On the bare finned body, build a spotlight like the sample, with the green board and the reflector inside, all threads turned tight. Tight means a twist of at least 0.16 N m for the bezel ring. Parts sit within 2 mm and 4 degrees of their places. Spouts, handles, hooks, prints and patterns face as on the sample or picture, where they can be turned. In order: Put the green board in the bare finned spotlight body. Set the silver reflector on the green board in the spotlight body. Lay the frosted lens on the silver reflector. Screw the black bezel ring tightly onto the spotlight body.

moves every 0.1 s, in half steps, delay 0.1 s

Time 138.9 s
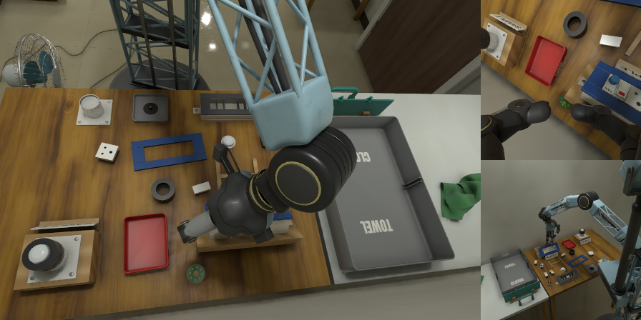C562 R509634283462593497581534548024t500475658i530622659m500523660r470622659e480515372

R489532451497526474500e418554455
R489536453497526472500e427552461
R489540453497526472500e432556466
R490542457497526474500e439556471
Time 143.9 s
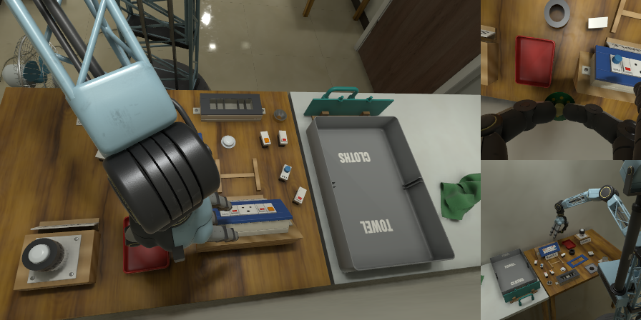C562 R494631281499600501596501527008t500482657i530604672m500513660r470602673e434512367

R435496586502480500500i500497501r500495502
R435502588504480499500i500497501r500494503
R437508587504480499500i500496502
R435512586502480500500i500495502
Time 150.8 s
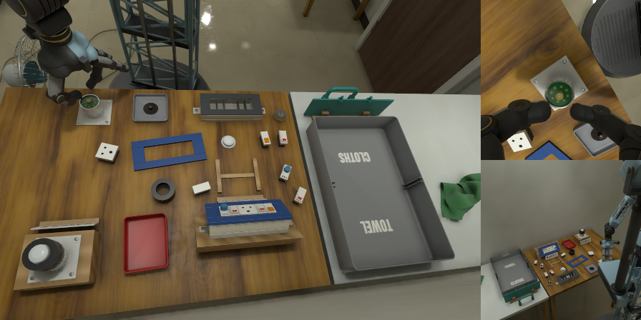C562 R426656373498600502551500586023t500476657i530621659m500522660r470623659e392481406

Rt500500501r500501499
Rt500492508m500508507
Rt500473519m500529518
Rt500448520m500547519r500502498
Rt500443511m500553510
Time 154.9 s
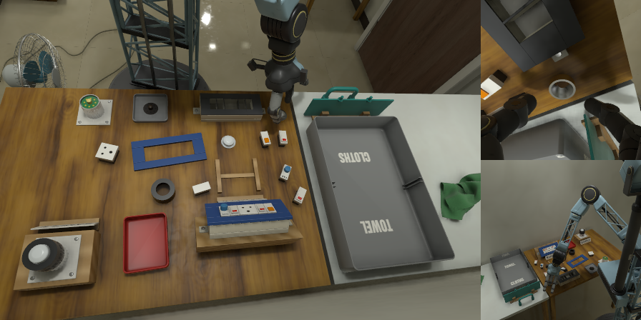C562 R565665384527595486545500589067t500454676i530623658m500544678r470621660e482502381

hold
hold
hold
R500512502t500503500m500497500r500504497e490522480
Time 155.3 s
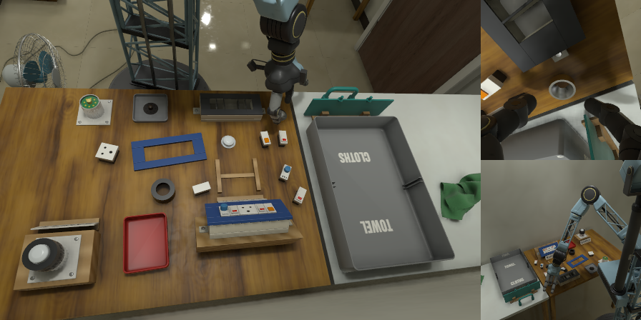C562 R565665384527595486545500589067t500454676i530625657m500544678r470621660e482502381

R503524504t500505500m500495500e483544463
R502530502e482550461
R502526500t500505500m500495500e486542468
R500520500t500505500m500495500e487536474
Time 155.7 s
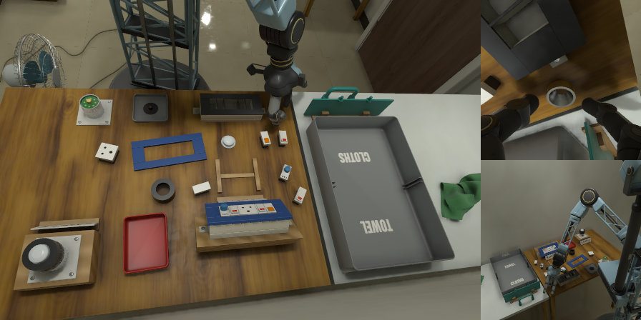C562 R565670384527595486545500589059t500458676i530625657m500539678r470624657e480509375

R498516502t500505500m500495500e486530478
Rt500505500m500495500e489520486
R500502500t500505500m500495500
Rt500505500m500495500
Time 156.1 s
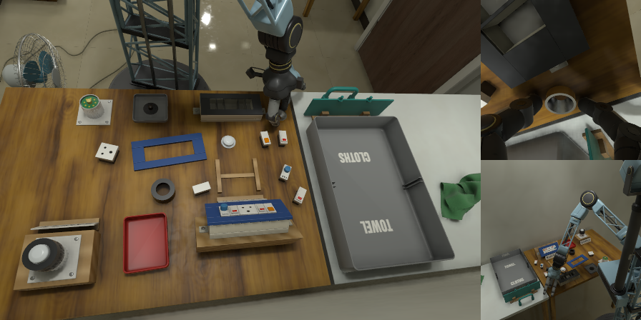C562 R565673384527595486545500589048t500463676i530625657m500534678r470625657e477516371

Rt500505500m500496500
Rt500505500m500496500
Rt500502500m500498500
Rt500505499i500497503m500492498r500496503
Rt500508497i500493506m500486496r500493506
R498498500t500510497i500493506m500485495r500493506
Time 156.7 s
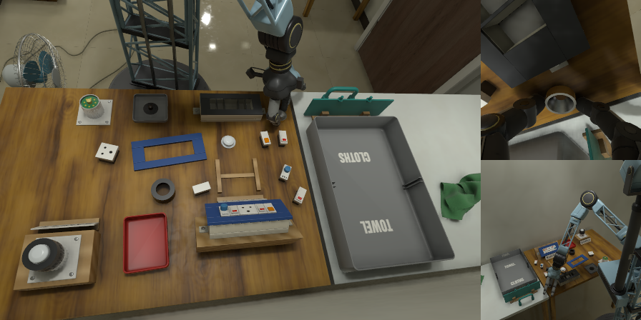C562 R565673384527595486545500589041t500466676i530625657m500530678r470624658e477516370

R498482500i500492506m500487497r500492506e481496496
R496462501t500507498i500492506m500489497r500492506e464490495
R482442499t500508498i500492506m500487497r500492506e455462509
R465430497t500507498i500492505m500488497r500492505e450436524
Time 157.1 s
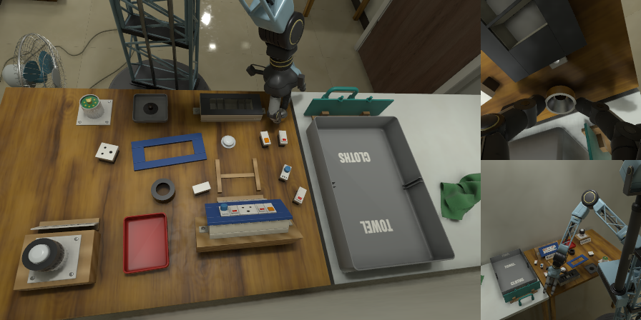C562 R565670384527595486545500589039t500467676i530616664m500529678r470615664e473515370

R438434496t500508498i500492505m500487496r500492505
R415446494t500509498i500492505m500485496r500492505
R401460492500498500500t500510498i500492505m500484496r500492505
R397468493
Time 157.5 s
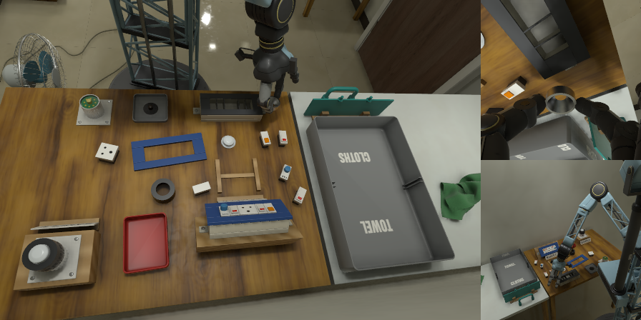C562 R552655383528595486545500589039t500467676i530605671m500529678r470605672e460500375

R397474493500496500500i500497501r500497501
R395478494502496502500
R395484494502496502500i500499500r500499500
R395486494500496500500i500496501r500497501
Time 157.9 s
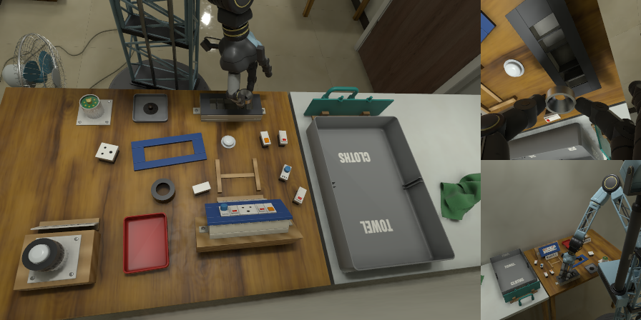C562 R530649381528595486543500590039t500467676i530599674m500529678r470599675e442489383

R395488494500494500500
R393488492i500496502r500496501
R395490494500496502500
R395492494500494502500
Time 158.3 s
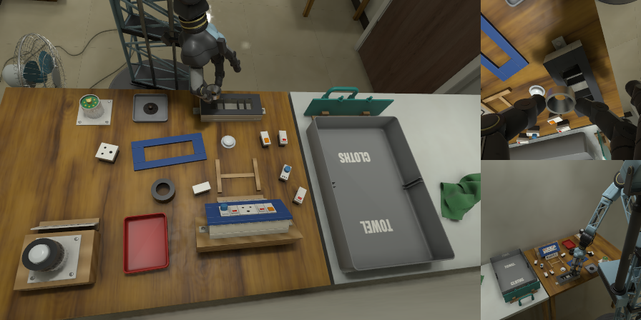C562 R507646379529595487539500592039t500467676i530595676m500529678r470596676e426481392

R393494492
R393494492500496500500
R395496494500494500500
R395498494500494502500
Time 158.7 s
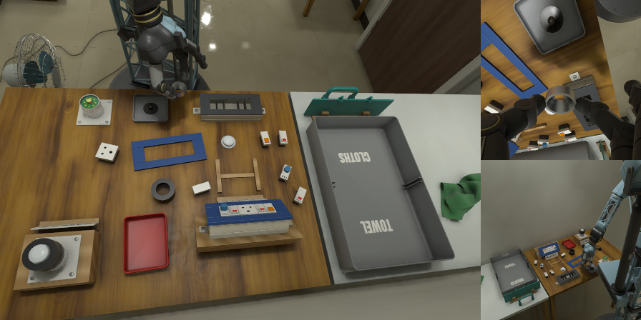C562 R483644377530595488536500593039t500467676i530594677m500529678r470594676e417473404

R395500492500496502500
R395502492500496502500
R393506492500496502500
R395508494500496502500
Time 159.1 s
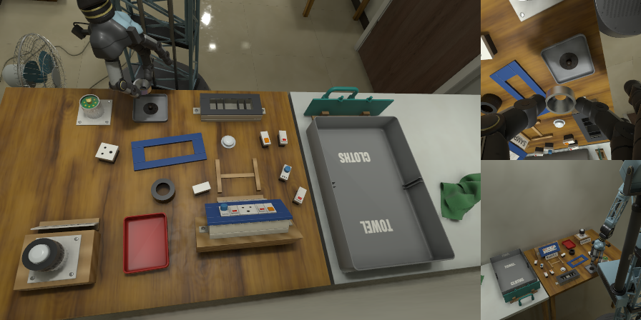C562 R460644376530595490532500595039t500467676i530594677m500529678r470594676e418468412

R395512494500496502500
R397518491500496502500
R407528491
R422536495500498502500
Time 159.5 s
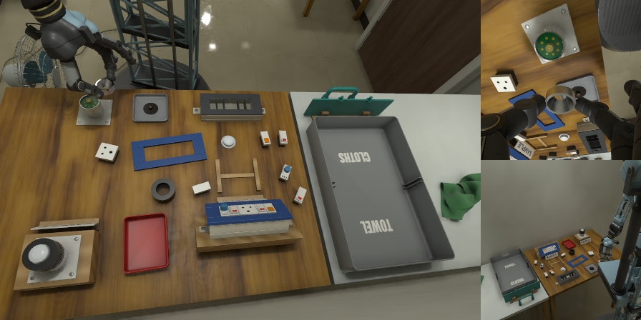C562 R437647374530595491529500596039t500467676i530594677m500529678r470594676e412469412

R451540497
R477538498e457532478
R496524499500500502500e473520487
Rt500506499m500489497
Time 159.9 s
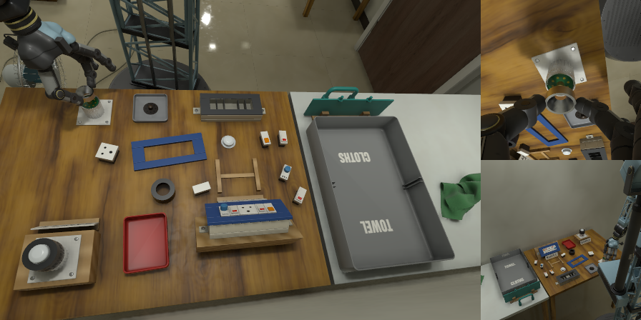C562 R425655373530595491527500596039t500467676i530594677m500529678r470594676e401476407

Rt500504499i500502499m500493498r500502500
Ri500504498r500504499
R500500500i500506497r500505498
R498506500i500505497r500505498
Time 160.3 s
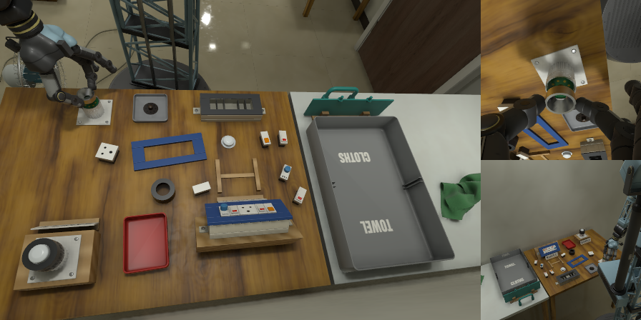C562 R425656373530595491527500596039t500467676i530595676m500530678r470596676e400477407

R500514500502500500500
R500516500i500503499r500503498
R500512500
R498508500
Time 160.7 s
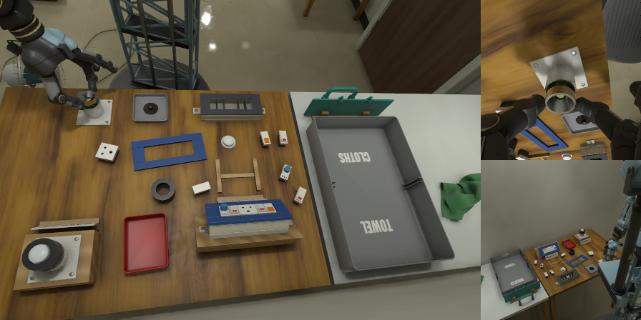C562 R425658373530595492527499596040t500467676i530601673m500530678r470601673e399479405

R500508500
R502510500
R500510502
hold
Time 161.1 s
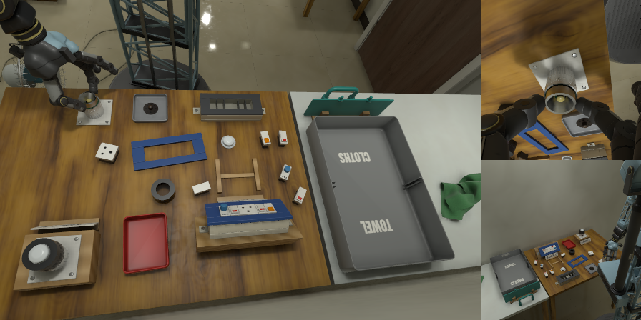C562 R425660373530595492527499596040t500467676i530602673m500530678r470602672e397481404

hold
hold
R500500500
Rt500502499m500496499
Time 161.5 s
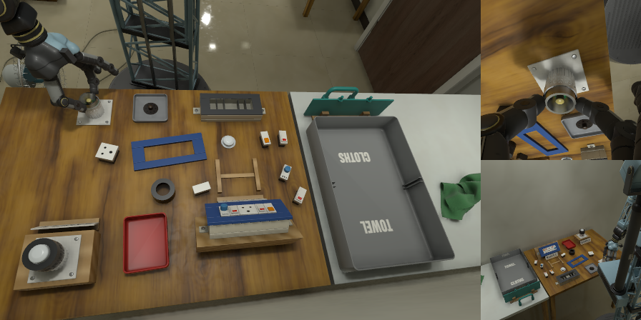C562 R425661373530595492527499596040t500467676i530602673m500530678r470602672e396482403

R500498500t500501500m500499500
Rt500499500m500501500
hold
Rt500499500m500501500
Rt500498500m500501500
R500488500t500494500i500501499m500505500r500501499
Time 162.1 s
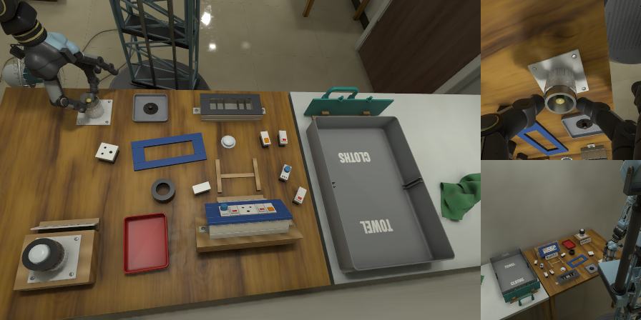C562 R425661373530595492527499596043t500465676i530602673m500531678r470602672e396481403

R500472500t500493500i500512493m500507500r500512493
R512462498500494502500t500495500i500516490r500517489e548466517
R528464495501484504500t500498500i500514490r500517489
R541470492501478506500r500511492
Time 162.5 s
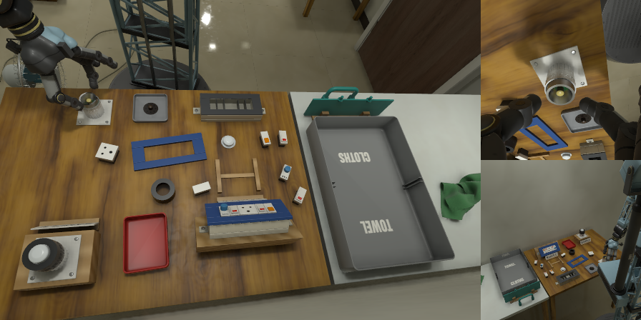C562 R426656373529595493526500597054t500460676i530613667m500537678r470612667e402477406

R551480490502476508500i500508493r500506495
R557488489502474510500
R559494487502472510500r500502498
R561496488500470510500i500502498r500504496
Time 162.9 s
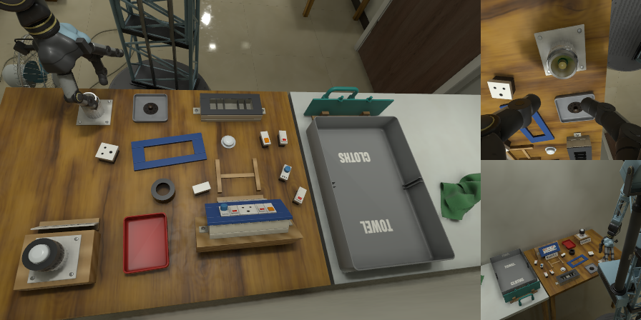C562 R436651371525597498508500600056t500459676i530622659m500539678r470622660e420472405

R561498490500470510500
R561500490500468510500
R563500488498468511500
R563500488496468511500r500503497
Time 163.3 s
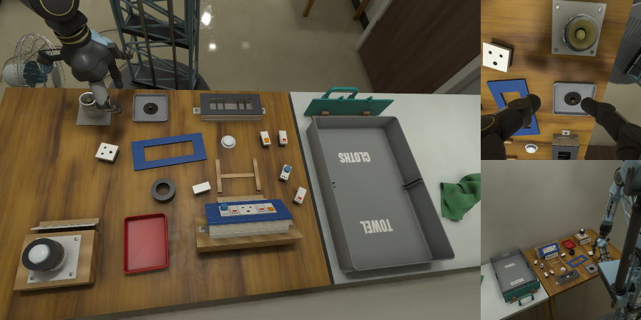C562 R449651369518598503485499599056t500459676i530624657m500539678r470622660e438472402

R563500490496466511500
R563502490496466511500
R563504488496466511500
R561504490496466509500r500503497
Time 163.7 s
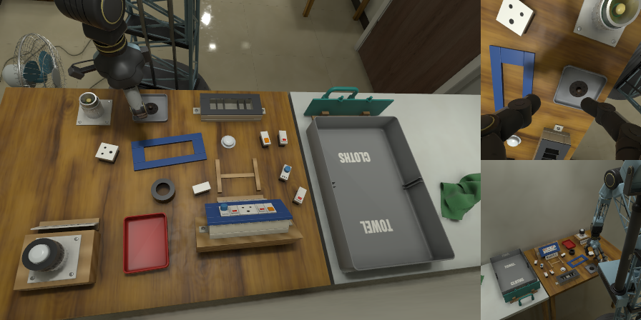C562 R463651367509600504460500592056t500459676i530624657m500539678r470621660e456472402

R561504490494466509500
R561504490492466510500
R561504490492466510500r500503497
R560506493493466507500
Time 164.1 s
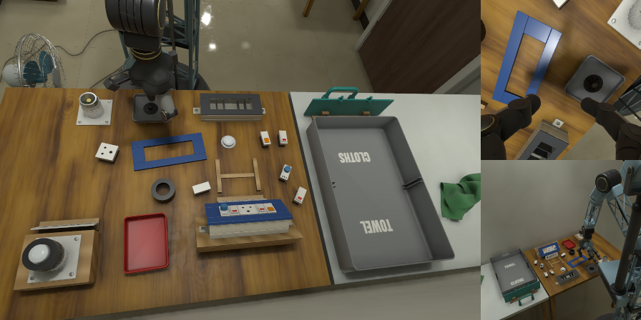C562 R476652364501600501438500578056t500459676i530624657m500539678r470620661e473474405

R559506491493466507500r500503497
R561506490491466508500r500503497
R564506492489466506500r500503497
R563508490489466506500r500507494
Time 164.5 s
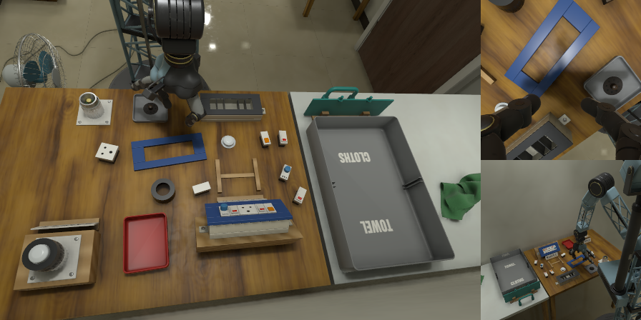C562 R490653362495600495420499559056t500459676i530624657m500539678r470618663e487476409

R561508488489466504500
R566510492489466504500r500508493
R566512492489466504500r500503497
R567514489489466504500
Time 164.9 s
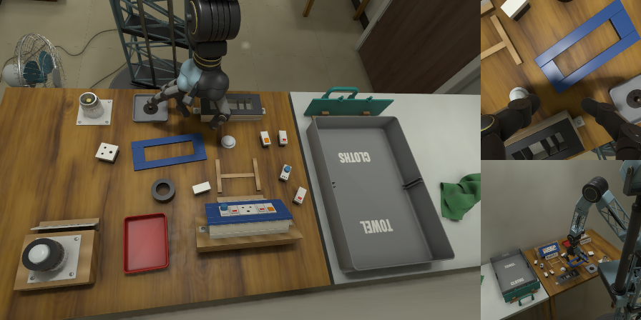C562 R502655360494599487408500540056t500459676i530624657m500539678r470623658e499479414

R567518489490468502500
R564522492490470500500
R555524491490474500500
R538530495494484501500
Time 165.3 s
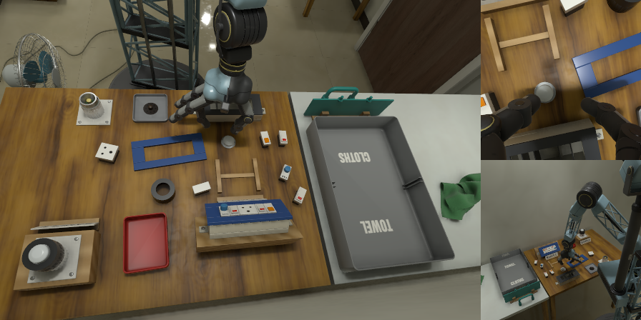C562 R518659358497597477401500512056t500459676i530624657m500539678r470625657e510485417

R520528496498494500500
R506516497
R500504500500500498500
hold
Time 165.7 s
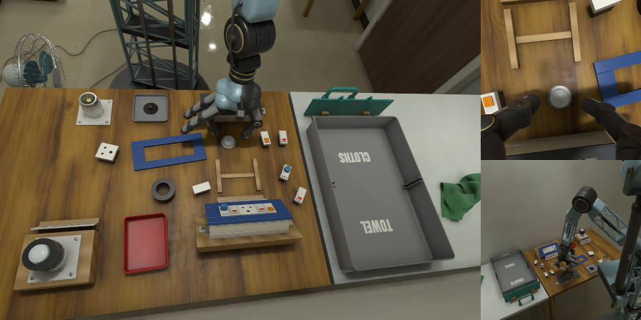C562 R524664357498597474400499505056t500459676i530624657m500539678r470625657e515490417

hold
R498514502t500503500m500497500
R498528502t500505500m500494500
R500532500t500505500
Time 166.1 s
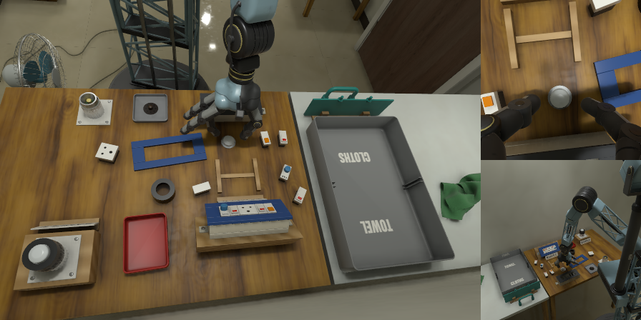C562 R524666357499597474400500505055t500460676i530624657m500538678r470625657e515490416

R500526500t500503499m500496499
R498522502t500510498i500496504m500486496r500495504
R500518500t500501500i500501500m500498500r500500501
Rt500506499i500497503m500492498r500497503
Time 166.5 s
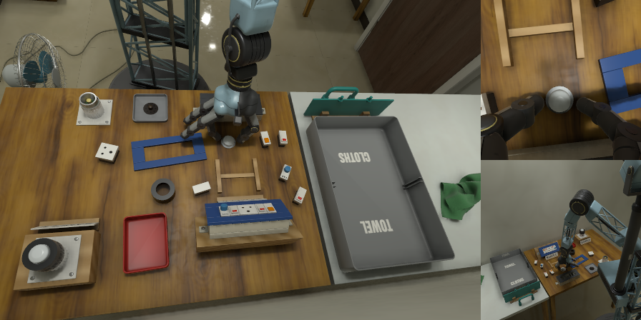C562 R524671357499597475400500505045t500464676i530624657m500532678r470625657e518495413

Rt500498501i500501499m500506502r500503498
hold
R498500500
Rt500501500i500502498m500499500
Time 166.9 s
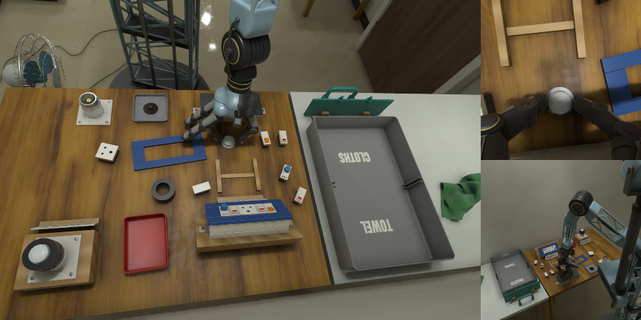C562 R524673357499597474400500505039t500467676i530623659m500530678r470624657e518496412

R498502500t500505500m500495500
R498504498
R500504498t500505500m500495500
Rt500505500m500495500
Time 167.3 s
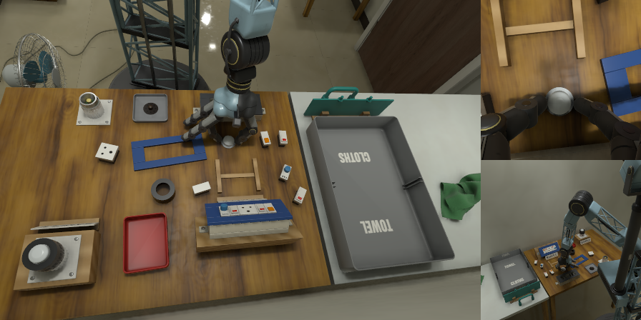C562 R524673357499597474400500505035t500470676i530622660m500527678r470624657e518496412

Rt500505500m500495500
Rt500505500m500495500
Rt500501500m500499500
Rt500504499i500502498m500494498r500499500
R498502500t500508498i500498501m500488496r500496504
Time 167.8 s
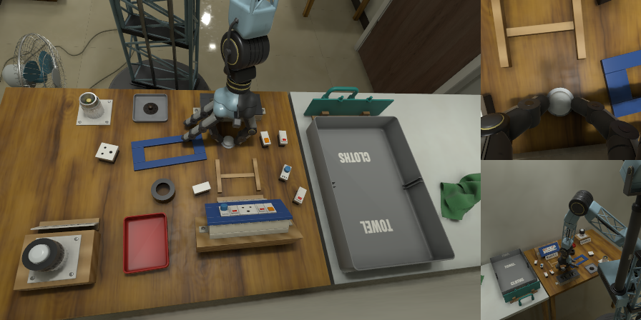C562 R524673357499597474400501505029t500472676i530622660m500524679r470624657e518496411

R498486500t500510496i500494505m500485494r500492507
R494464503500502500500i500492506m500486495r500492507
R475444507500510500500t500509497i500494504m500487496r500491507
R451438509500518500500t500506499i500496503m500492498r500493505
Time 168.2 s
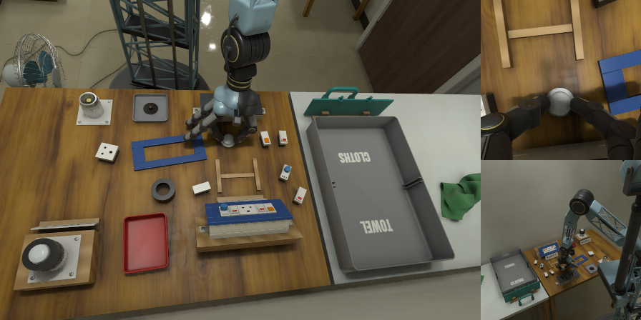C562 R523670357499597474400500505026t500473676i530614666m500523678r470617664e516493413

R429446512500524500500t500505499r500497502
R411456515500526502500t500506498m500491497r500499501
R402466519500528502500t500507498i500501499m500489496r500498501
R398472520500530500500t500508498m500487496
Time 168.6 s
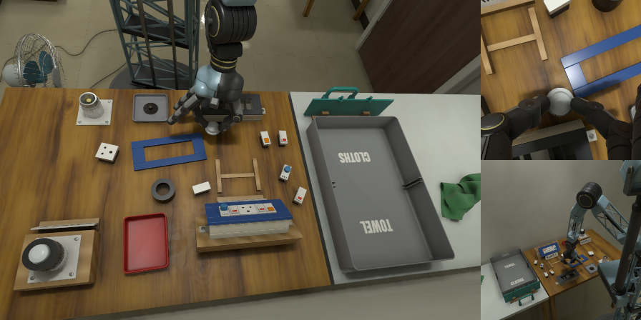C562 R509658359495597475402500522026t500473676i530609670m500523678r470610669e508483419

R397476518500532500500t500509497i500499500m500486495
R397480518500532502500t500508498i500497502m500488496
R398484520500532502500t500507498i500494503m500489497
R397484518500532502500t500508498i500494503m500488496
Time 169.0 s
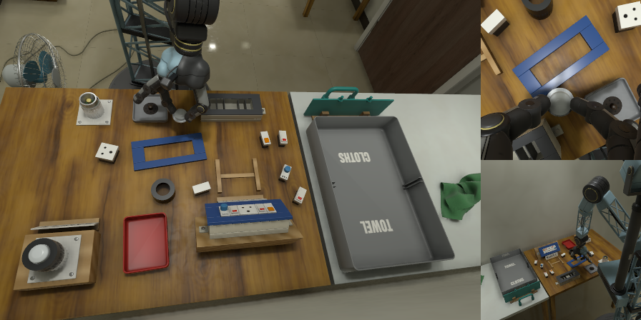C562 R486652363489597476410501544026t500473676i530608670m500523678r470603674e499476419

R396486518502532502500t500505499m500492498
R396488518502532500500i500497501r500507495
R396492520500530500500i500497501m500493498r500508495
R396494520500530502500i500499500
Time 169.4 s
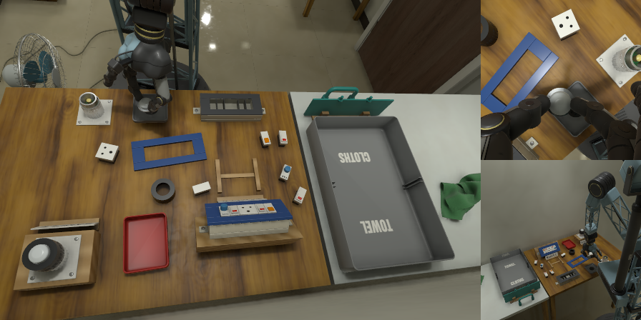C562 R464649367484597480423501564027t500473676i530601673m500523678r470602674e488472416

R397494518500530502500m500492497r500507495
R397498518500528502500t500506498i500499500m500490497r500503498
R401506517500524502500t500505498i500498501m500492497r500501499
R413514515500522500500i500500501m500493498r500503498
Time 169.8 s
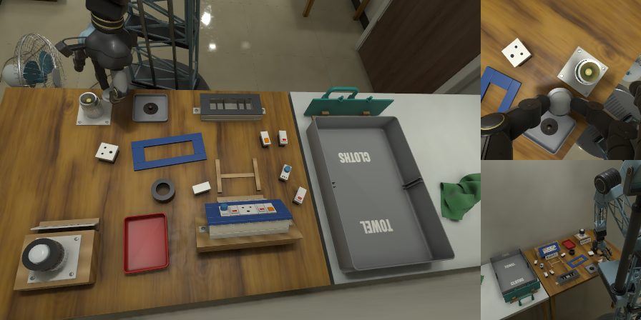C562 R441648371480597484439500579026t500473676i530599674m500523678r470608670e475471411

R441522509500514500500i500502500e460518461
R467528506t500505499i500502499r500504497e483522463
R487522505500502502500i500502499e497520472
Rr500502498
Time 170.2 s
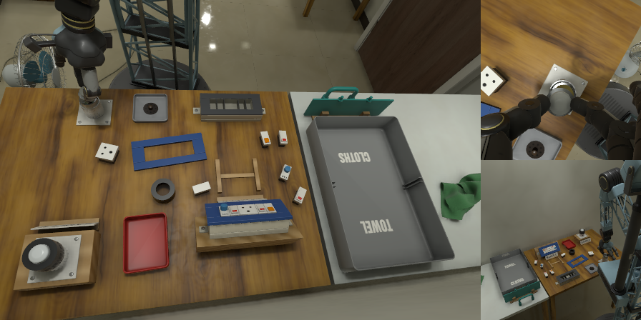C562 R428651373479597486448501585027t500473676i530600674m500523678r470609669e465473403

hold
R500498500
hold
hold
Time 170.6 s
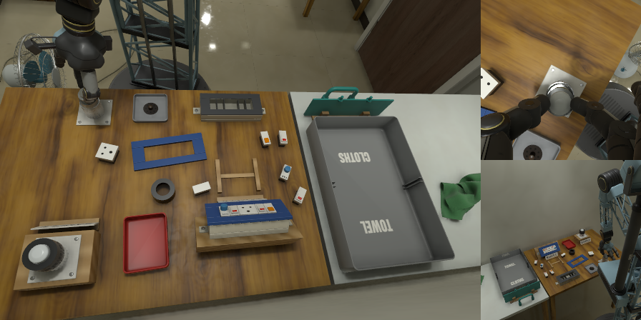C562 R427653374478597486448500586027t500473676i530602673m500523678r470606671e465474402

R498508500
R498516498
R497518496
R498512498
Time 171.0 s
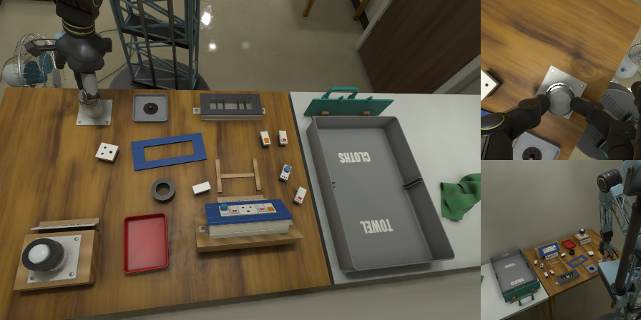C562 R426655373478597487448500586027t500473676i530602673m500523678r470606672e465476400

R500510500
R500508500
hold
Rt500506498i500499500m500492498r500506496
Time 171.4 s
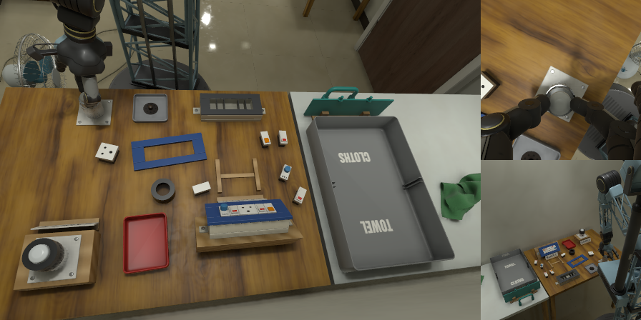C562 R426657373478597487448500586026t500473676i530602673m500523678r470606672e465478397

Rt500507498i500498501m500490497r500504497
R500504500500500500500t500508498i500497501m500489497r500503498
Rt500509497i500495502m500487496
Rt500510497m500486496r500502498
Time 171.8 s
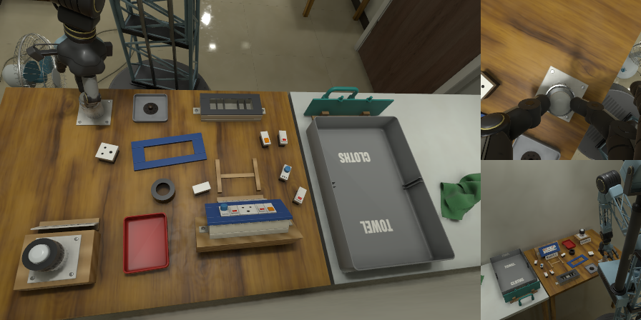C562 R426657373478597487448500586026t500473676i530600674m500523678r470606672e465478397

R500504500500500500500t500508498i500498501m500489497r500502499
Rt500503499i500501500m500496499r500501499
R500502498t500499500i500503499m500501500r500502499
Ri500502499
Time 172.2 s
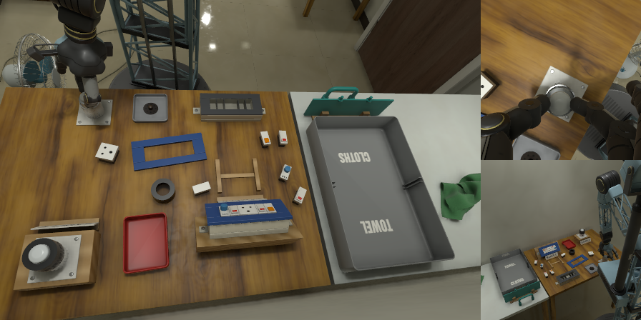C562 R426657373477597487448499586026t500473676i530597675m500523678r470604673e466478397

Rt500499500m500501500
Rt500499500m500501500
R500498502t500497500m500504500
R500480502t500492500i500509495m500509501r500507495
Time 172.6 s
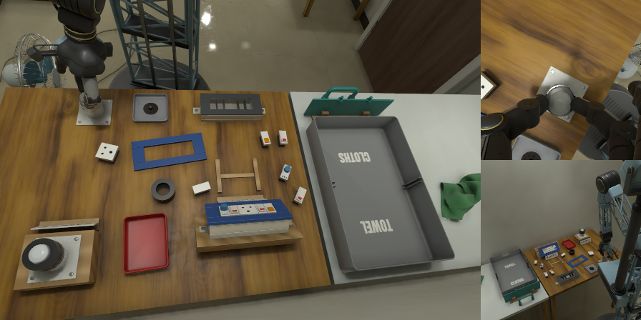C562 R426657373477597487448499586029t500472676i530599674m500524677r470605672e465478397

R504462497500498500500t500490500i500516491m500512501r500508495
R522454475502492498500t500489500i500519488m500512501r500514490
R546460451503486495500t500489500i500515489m500511500r500510493
R562474429505482493500t500489500i500510492m500511500r500508494
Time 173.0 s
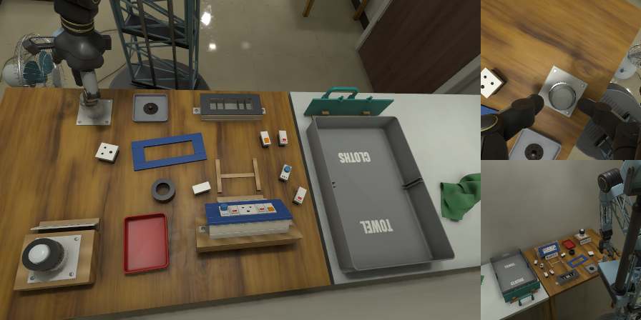C562 R428651371478597487446500584049t500463676i530613666m500535678r470613667e466473404

R570486421506480491500t500488500i500506494m500511500r500507494
R572494419506478491500t500488500i500504497m500512500r500505495e489506486
R574500419506476491500r500504496e485512476
R574504419506476491500i500501499e486520470
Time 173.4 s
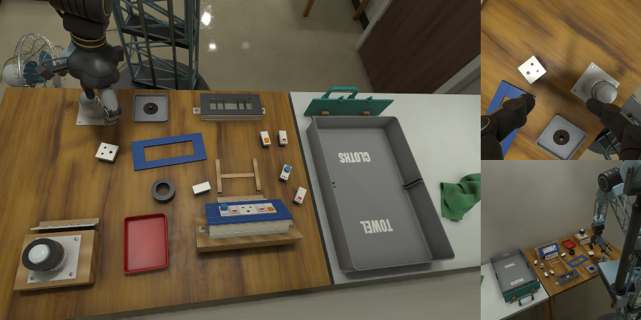C562 R443647355486598489434499575075t500450676i530623658m500548679r470622659e468472406

R574506417506476491500r500502498e487524464
R574508417507476493500i500501499e488530459
R572510419509476492500i500503497e489536455
R572516419509476492500i500503497
